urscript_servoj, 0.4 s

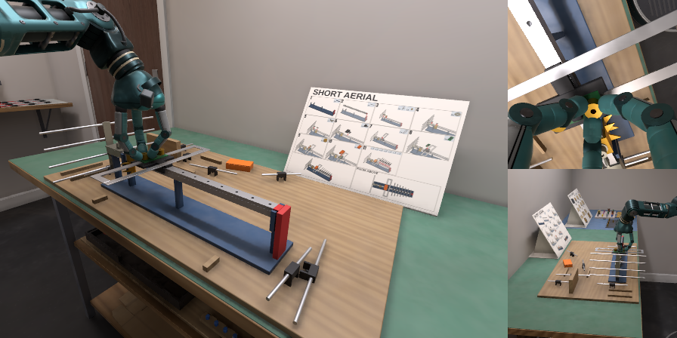R joints -22 26 72 -38 -87 -107, 534 106 138, -1 0 -100, -60 80 0, 12, tips 0 -14 152, 14 8 152, -12 7 152. Torso joints 827. Base. Camera 244 -362 315, 78 50 -38, 56 -83 5
servoj([-0.3756, 0.4510, 1.2524, -0.6706, -1.5139, -1.8671])
rq_move(234)
set_thumb([0.000, -0.014, 0.152])
set_index([0.014, 0.008, 0.152])
set_middle([-0.012, 0.007, 0.152])
set_torso([0.827])
set_base([0.000, 0.000, 0.0000])

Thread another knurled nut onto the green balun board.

servoj([-0.3763, 0.4514, 1.2495, -0.6713, -1.5124, -1.8648])
rq_move(220)
set_thumb([0.000, -0.018, 0.152])
set_index([0.017, 0.010, 0.153])
set_middle([-0.015, 0.009, 0.152])
set_base([0.000, 0.000, -0.0002])
